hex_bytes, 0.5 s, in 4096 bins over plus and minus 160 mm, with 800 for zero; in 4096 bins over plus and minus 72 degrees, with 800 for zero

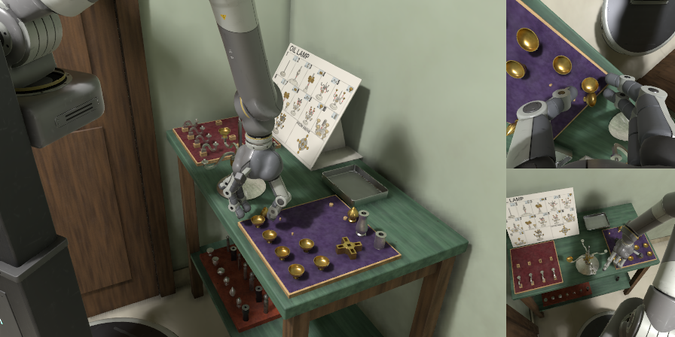R 10 650 901, 0 100 0, -87 0 49, 46, tips 0 -36 176, 30 34 178, 0 33 178, -30 123 159. Base. Camera 712, 0 51 86, 100 1 0

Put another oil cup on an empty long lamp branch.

7F67E58B7800800800B37800800800800800800800800800800800800800800800
